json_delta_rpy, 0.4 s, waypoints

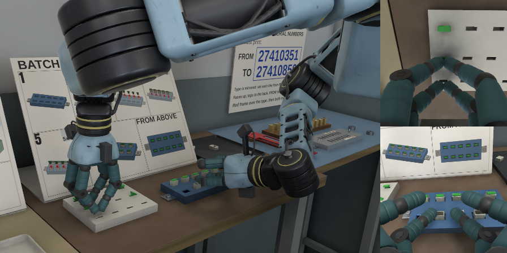R 370 -27 62, 93 -24 -29, -27 -96 -8, 37, tips 19 -26 111, 19 27 111, -19 17 131, -19 -17 131. L 481 201 39, 0 0 -100, -29 -96 0, 0, tips 18 7 132, 19 -7 132, -19 -7 132, -19 7 132. Base. Camera 2 727 394, 46 -84 -27, -86 -50 8

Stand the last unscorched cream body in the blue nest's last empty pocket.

{"right": {"position": {"x": -5.6, "y": -36.6, "z": 8.3}, "rotation": {"roll": 45.4, "pitch": 5.4, "yaw": -15.2}, "thumb": {"thumb_x": 0.0, "thumb_y": 0.3, "thumb_z": -0.2}, "index": {"index_x": 0.0, "index_y": -0.5, "index_z": -0.7}, "middle": {"middle_x": 0.0, "middle_y": -0.1, "middle_z": 0.0}, "ring": {"ring_x": 0.0, "ring_y": 0.6, "ring_z": 0.1}}, "left": {"position": {"x": -0.1, "y": -0.2, "z": -0.6}, "rotation": {"roll": 0.1, "pitch": 0.1, "yaw": 0.0}, "thumb": {"thumb_x": 0.0, "thumb_y": -8.1, "thumb_z": -4.9}, "index": {"index_x": 0.0, "index_y": 13.0, "index_z": -7.9}, "middle": {"middle_x": 0.0, "middle_y": 12.2, "middle_z": -7.1}, "ring": {"ring_x": 0.0, "ring_y": -12.3, "ring_z": -7.0}}}
